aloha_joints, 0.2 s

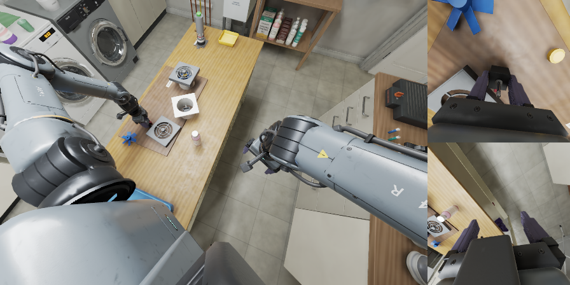R joints 135 -3 -132 112 -34 28 -158, 392 11 350, 0 0 -100, 0 -100 0, 94. L joints 7 92 -69 87 -28 5 56, 187 646 45, 1 0 -100, 54 84 0, 44. Torso joints 710. Base. Camera 198 39 857, 24 24 -94, 72 -70 0
[0.122, 1.606, -1.202, 1.520, -0.487, 0.082, 0.969, 0.47, 2.363, -0.059, -2.297, 1.958, -0.598, 0.489, -2.750, 1.00, 0.710, 0.000, 0.000, 0.000]

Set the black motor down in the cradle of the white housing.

[0.122, 1.606, -1.203, 1.521, -0.485, 0.080, 0.970, 0.30, 2.363, -0.059, -2.297, 1.958, -0.598, 0.489, -2.750, 1.00, 0.710, 0.000, 0.000, 0.000]
